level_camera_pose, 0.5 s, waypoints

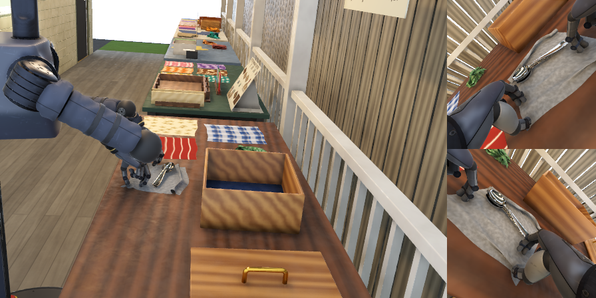R -262 672 1494, -1 100 0, 100 1 5, 32, tips 15 23 124, 24 70 125, 6 70 125, -10 41 66, -22 39 59. L -242 671 1698, 0 100 0, -97 0 22, 32, tips 15 -23 124, 24 -70 125, 6 -70 125, -10 -40 66, -22 -39 60. Base. Camera 686, 3 33 94, 100 -8 0
R435668623499600500600501505032t500500500i500500500m500500500r500500500l500500500 L440668675500600500403500522032t500500500i500500500m500500500r500500500l500500500 B500500500

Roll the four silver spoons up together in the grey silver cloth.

R435669623499600500600501505000t505548479i497474493m499474490r500500497l501500497 L439669675499600500403499522000t505454481i497526492m499526490r500500495l501500497
